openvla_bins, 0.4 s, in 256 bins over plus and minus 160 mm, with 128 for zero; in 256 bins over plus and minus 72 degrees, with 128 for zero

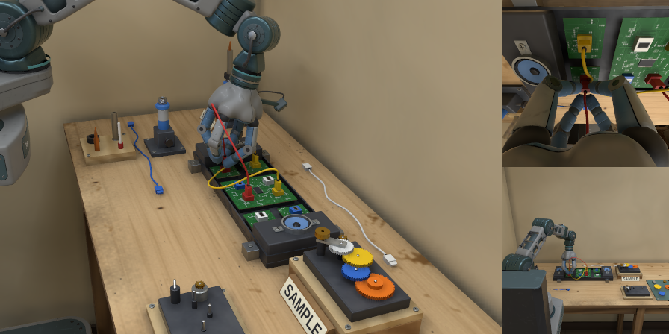R -64 -22 1205, -31 89 34, -37 21 -90, 11, tips 0 -19 156, 20 0 156, 0 11 152, -11 0 152. Base. Camera 1359, 3 -89 -45

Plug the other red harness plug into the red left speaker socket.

128 134 130 128 128 128 0 128 132 126 120 128 123 128 122 124 134 128 124 128 128 128
